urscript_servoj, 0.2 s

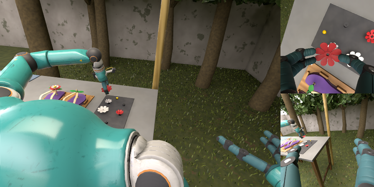R joints 1 30 97 128 129 -88 67, 231 -452 256, 87 48 -7, 48 -88 -8, 126, tips 0 -75 146, 12 74 147, -12 74 147. L joints 106 65 -64 106 -101 84 -83, 579 159 106, 33 -5 -94, -80 -55 -25, 49, tips 0 33 132, 12 -33 133, -12 -33 133. Torso joints 381. Base. Camera -135 -252 551, 83 23 -50, 30 -95 6
servoj([0.0229, 0.5183, 1.7016, 2.2394, 2.2449, -1.5422, 1.1648]) # right
rq_move(0) # right
set_thumb([0.000, -0.075, 0.146]) # right
set_index([0.012, 0.074, 0.147]) # right
set_middle([-0.012, 0.074, 0.147]) # right
servoj([1.8444, 1.1430, -1.1244, 1.8417, -1.7615, 1.4674, -1.4416]) # left
rq_move(156) # left
set_thumb([0.000, 0.033, 0.132]) # left
set_index([0.012, -0.033, 0.133]) # left
set_middle([-0.012, -0.033, 0.133]) # left
set_torso([0.381])
set_base([0.000, 0.000, 0.0000])

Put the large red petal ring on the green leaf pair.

servoj([0.0222, 0.5186, 1.7019, 2.2406, 2.2443, -1.5416, 1.1658]) # right
servoj([1.8017, 1.2979, -1.0964, 1.9037, -1.7255, 1.4632, -1.5452]) # left
rq_move(186) # left
set_thumb([0.000, 0.027, 0.130]) # left
set_index([0.012, -0.029, 0.132]) # left
set_middle([-0.012, -0.029, 0.132]) # left
